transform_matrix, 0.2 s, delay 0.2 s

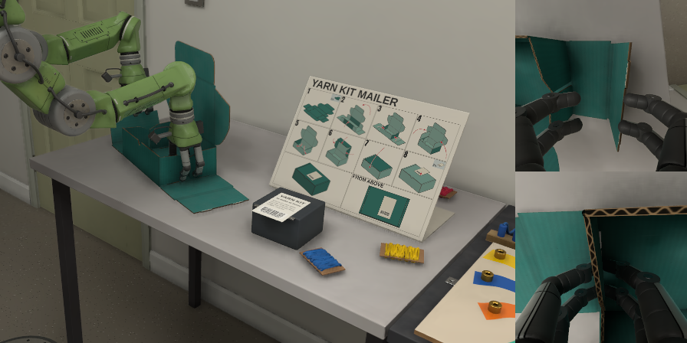R 531 -91 19, 10 0 -99, 3 100 1, 0, tips 18 -6 145, 18 7 146, -18 7 143, -18 -7 143. L 543 231 80, 2 -21 -98, 3 98 -21, 48, tips 18 33 132, 18 -31 130, -18 -31 131, -18 29 129. Base. Camera -150 -1330 642, 54 74 -40, 82 -57 5
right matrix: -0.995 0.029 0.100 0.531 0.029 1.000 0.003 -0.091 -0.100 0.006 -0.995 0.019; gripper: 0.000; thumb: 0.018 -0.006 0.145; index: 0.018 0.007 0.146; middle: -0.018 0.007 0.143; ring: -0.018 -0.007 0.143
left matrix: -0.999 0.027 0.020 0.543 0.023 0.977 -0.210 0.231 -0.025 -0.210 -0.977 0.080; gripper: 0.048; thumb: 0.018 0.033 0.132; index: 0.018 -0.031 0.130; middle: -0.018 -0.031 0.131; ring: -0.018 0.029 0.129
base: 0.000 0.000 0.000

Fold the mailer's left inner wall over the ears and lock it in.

right matrix: -0.996 0.029 0.087 0.529 0.029 1.000 -0.004 -0.093 -0.087 -0.002 -0.996 0.003; thumb: 0.018 0.006 0.139; index: 0.018 -0.001 0.144; middle: -0.018 -0.005 0.139; ring: -0.018 0.005 0.139
left matrix: -1.000 0.018 -0.008 0.543 0.019 0.963 -0.269 0.218 0.002 -0.270 -0.963 0.072; gripper: 0.039; thumb: 0.018 0.032 0.131; index: 0.018 -0.023 0.130; middle: -0.018 -0.022 0.131; ring: -0.018 0.024 0.131
